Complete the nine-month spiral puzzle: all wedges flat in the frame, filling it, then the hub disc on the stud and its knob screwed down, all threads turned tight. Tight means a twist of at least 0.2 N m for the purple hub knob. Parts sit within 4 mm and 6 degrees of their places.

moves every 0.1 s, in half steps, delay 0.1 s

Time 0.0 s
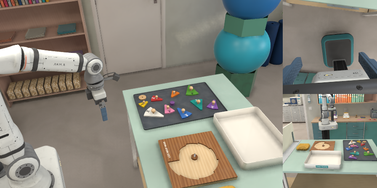C536 R444671454500600499540499408110e374581402

hold
B499500505
B495500516
B489500534
B484500553
R496498501 B481500571
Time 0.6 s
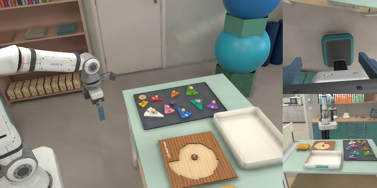C536 R439671456500600499543499410110e372581401

B479500586
R499500501 B478499596
B478500602
B480499603
B482498598
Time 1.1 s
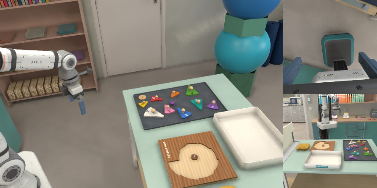C536 R414671465501600499561499421110e361581398

B485499585
B490499566
B494497544
R503500497 B499497529
B507497527
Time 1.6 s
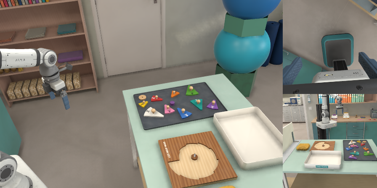C536 R395671473501600500574499433110e353581396

B516497534
R503502503 B524497546
B531498561
B538499578
B545501591
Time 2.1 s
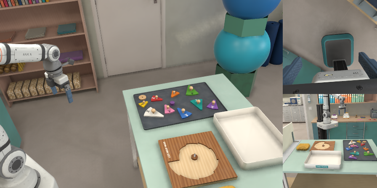C536 R395671486501600500579499439110e358581404

R499500504 B549503601
B552504609
B552506613
R499500499500498500500 B552509613
B550511606
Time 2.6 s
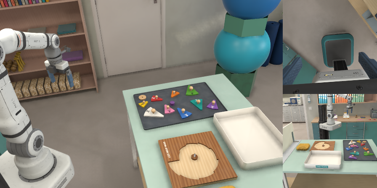C536 R386671516501600500591499460110e369581427

B547511596
B542513580
B535515557
R499502501500502500500 B525515537
R503498494 B516516518
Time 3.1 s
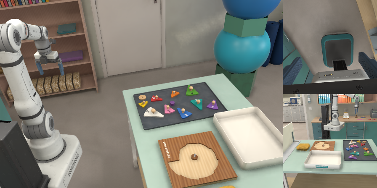C536 R365672540501600500599499487110e374581451

R503498497 B507519498
B501519488
B500519481
R501498496 B502519473
B505518462
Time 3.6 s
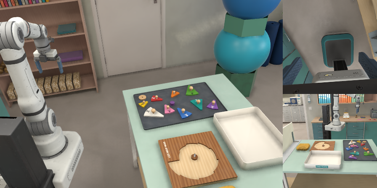C536 R364671544501600500599499489110e374581457

R501502504 B507518448
R503502503 B509518433
B511517420
R501498499 B513516407
R504500501 B516515395
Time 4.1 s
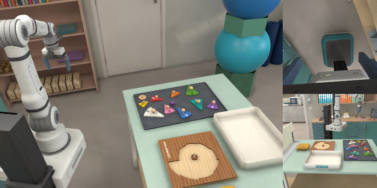C536 R375671551501600500598499480110e377581463

R503500500500502500500 B518514384
B519512374
B520511367
B522509362
R500500500 B524506356
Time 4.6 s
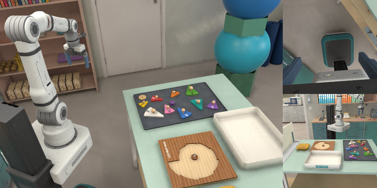C536 R402671558501600500590499457110e383581472

B525505352
R503500500 B523506349
B525501353
B528496360
B526499364
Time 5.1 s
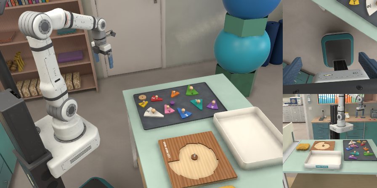C536 R441671556501600500571499430110e394581480

B524499369
B527492387
B527492397
R503502500 B522496406
B522491418
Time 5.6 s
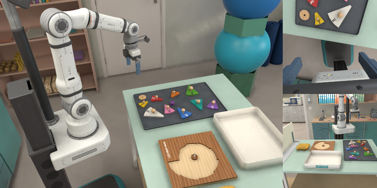C536 R479671539500600500542500409110e408581486

B522487435
B517491444
B515489451
R496500504500498500500 B514486470
B509487476
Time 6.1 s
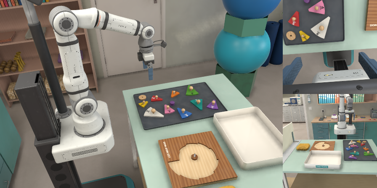C536 R498671525500600499521499402110e419581487

B506487481
B504486487
R503500497
hold
R496498504
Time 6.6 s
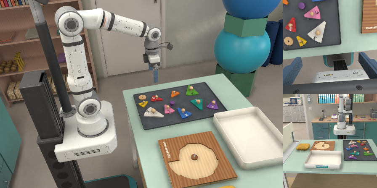C536 R503671522500600500518500402110e422581487

hold
hold
hold
hold
hold
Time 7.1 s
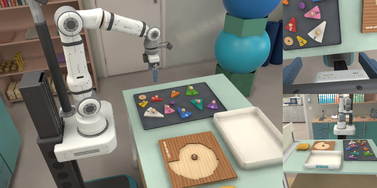C536 R502671522500600499518499402110e422581487

hold
hold
R490514521500504500460 B500500500
R481534545500510500460
R472556571500524500460
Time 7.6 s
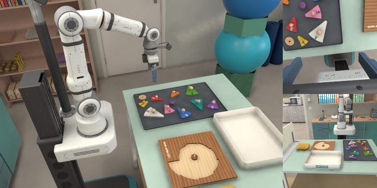C536 R501673525500600500516500401107e423581487

R467572585500540500460
R464584588500552500460
R464592585501556501460
R467602580501556501461
R472608571503556500500
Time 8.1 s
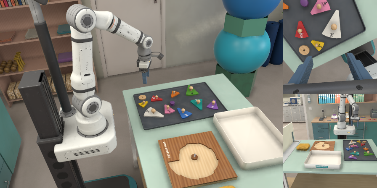C536 R492695547500600499475499403062e433583496

R475614560501556499500
R479620550501556499500
R486622537501552501500
R492618523501544501500
R494594511501530499500
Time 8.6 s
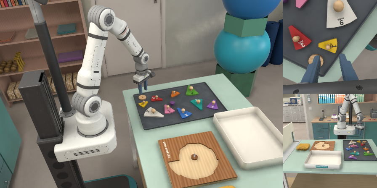C536 R487726560499600499432499427036e449591518

R496562504501514499500
R499530501
hold
R501500499
hold
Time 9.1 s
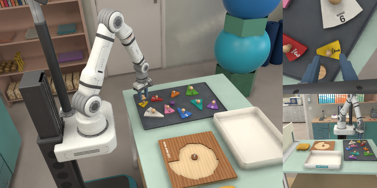C536 R487738561500600500425500434036e457598528

hold
hold
R500516503
R501534507500502500500
R501538507
R500530503500500500471
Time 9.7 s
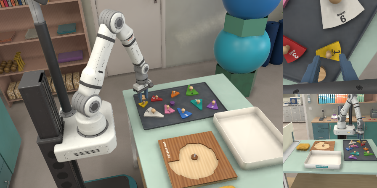C536 R487741562500600500425500434036e459600530

R499518501
R500508500
R500502500
hold
hold
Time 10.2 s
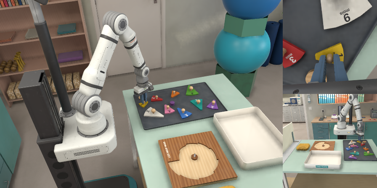C536 R487746562500600500425500434013e461603533

hold
R501472499
R504442490
R514418466500502500500
R528414440500506500500
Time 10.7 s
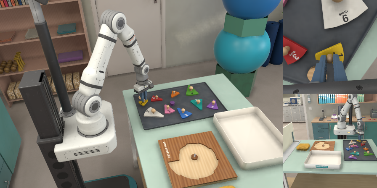C536 R487740562500600500425500434012e458599529

R540436413500514503500
R548466393500522503500
R554488382500528503500
R554498379497532503500
R554502379497534503500
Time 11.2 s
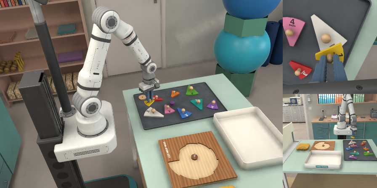C536 R498726538498600502416499446012e455590509

R554502379497532503500
R555502378499532504500
R555502378499534504500
R557502379496534504500
R555502381496532504500
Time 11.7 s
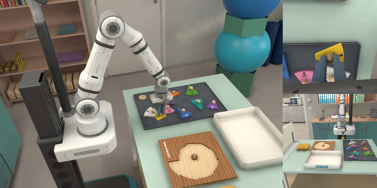C536 R512726506495600502404495474012e463591495

R554502379497532503500
R555502378497532503500
R555502378496532504500
R555504381496532504500
R553516386497524503500
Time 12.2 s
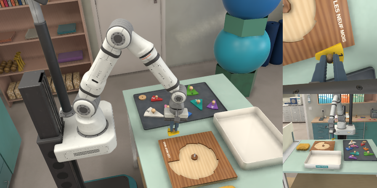C536 R526726474491600502400491504012e473596480

R547528395497514500500
R533540426497508500500
R518542462
R507528487
R503510497
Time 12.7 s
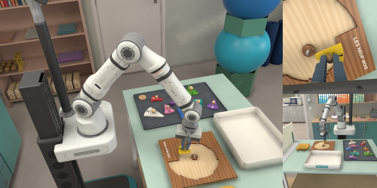C536 R536733451490599502402490517012e483605468

hold
hold
R500516503
R499530504
R500530503
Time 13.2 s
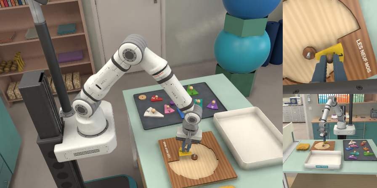C536 R536736451490599502402490517012e485607467

R501518501
R503510500499500499500
R506506500
R503506500499500493500
R500508500497500489500
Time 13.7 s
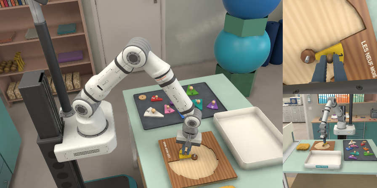C536 R537741451490600501402490517012e488609467

R499508499497500486500
R499506499498500487500
hold
R500502500
hold
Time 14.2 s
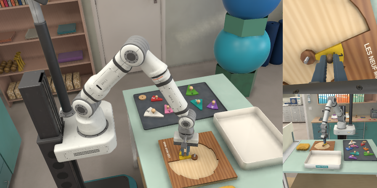C536 R536742451500600500401500517012e486608467

hold
R500500500500500500510
R500500500500500500509
hold
hold
R500496503
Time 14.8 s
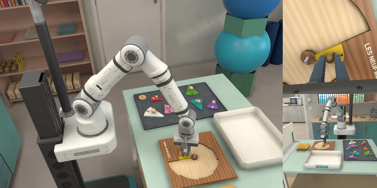C536 R536743451500600500401500517021e486608467

R500472508
R500448523500498500517
R498440559500494500500
R500448598500488500500
R500470623500478500500
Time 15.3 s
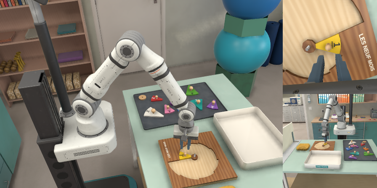C536 R536734457500600500401500515025e481602472

R498490633500468500500
R500498634501462501500
R499500636501460501500
R499500636501460501500
R499500636503460500500
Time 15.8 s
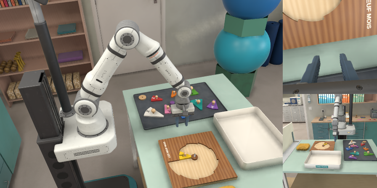C536 R537730492500600499401500486038e478599490

R501502636503460500500
R501502636501460499500
R500502637500460500500
R499500636501460501500
R499500636501460501500
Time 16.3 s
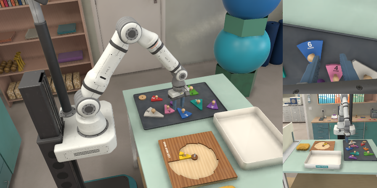C536 R537730528500600499413500451038e478602508

R499500636503460500500
R500500637503460500500
R500502634503460500500
R500512629501466499500
R500524617500474500500
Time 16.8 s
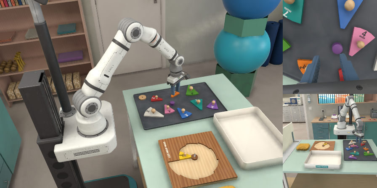C536 R537730565500600500436500423038e479610526

R499534583500486500500
R500538545503494500500
R502526516503498500500
hold
hold
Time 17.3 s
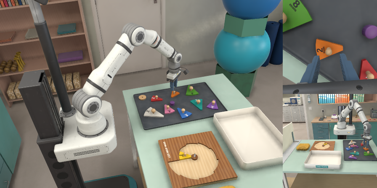C536 R537738584500600500447500415038e482620538

hold
hold
hold
R500516500
R503532500
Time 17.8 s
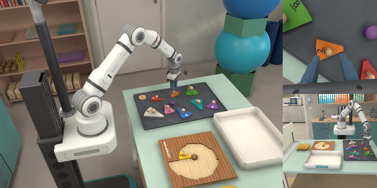C536 R537738584500600500447500415038e482620538

R504538501
R503530500500500500471
R500518500
hold
R500502500
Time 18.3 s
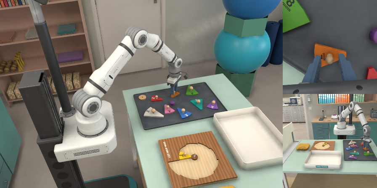C536 R537746584500600500447500415029e484625540

hold
hold
hold
R500470497
R500440489
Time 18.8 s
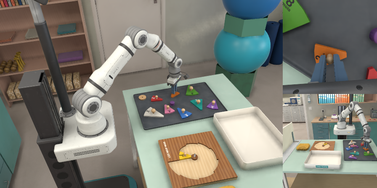C536 R537745584500600500447500415013e484625540

R500416460500498500490
R501412431500492500500
R503436400501480501500
R503468377501468501500
R504490367501458501500
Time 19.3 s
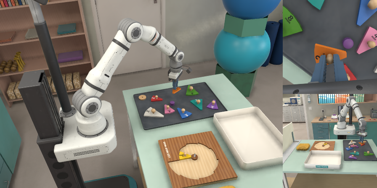C536 R538727567500600501456501410013e479611528

R504498364501454501500
R503500366501454501500
R503500366501454501500
R503500366503452500500
R504500364503452500500
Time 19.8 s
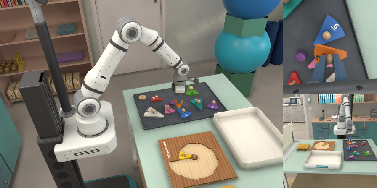C536 R538726531497600503497503400013e478602509

R504500364501452499500
R504500367501452499500
R503500366503454500500
R503500366503454500500
R503500366503454500500
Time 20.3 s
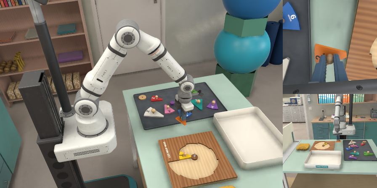C536 R539726494496600506539507408013e478599490

R504504367501458499500
R506522374501470499500
R506540388500482500500
R505550426
R502548466
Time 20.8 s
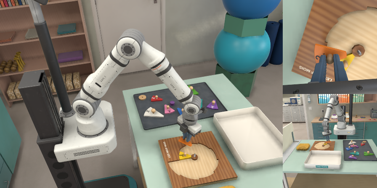C536 R539732462494600507563509423013e482603473

R500530492
R500512497
hold
hold
R500510500500498500500
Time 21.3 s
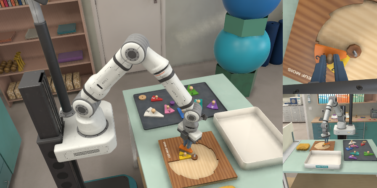C536 R540737459495600506563508423013e486607470

R500522497
R500520494
R503512494
R500506497496498499500
R500508500491498494500
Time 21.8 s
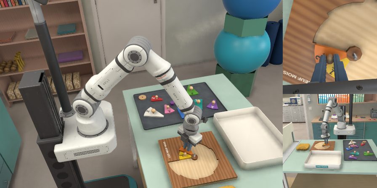C536 R540741459494600506564508424013e488609469

R500508500491500492500
R499506501493500493500
R500502500496498496500
R500502500
hold
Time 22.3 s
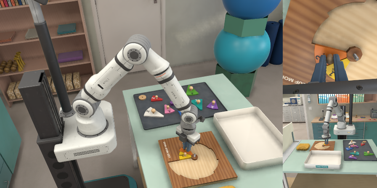C536 R540743459499600500566500424013e488608471

hold
R500502500500500500510
R500502500500500500509
hold
hold
R499484504
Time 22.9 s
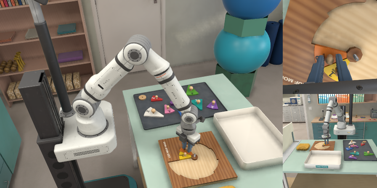C536 R540743459499600500565500424022e488608471

R494458511
R488442538500500500517
R477442578500496500500
R469458609500490500500
R464480625500484500500
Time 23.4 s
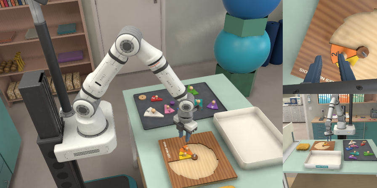C536 R536731471500600499567500426035e480601477

R463496629501480501500
R462500630501478501500
R462500630501478501500
R463500632500478500500
R463502632501478499500
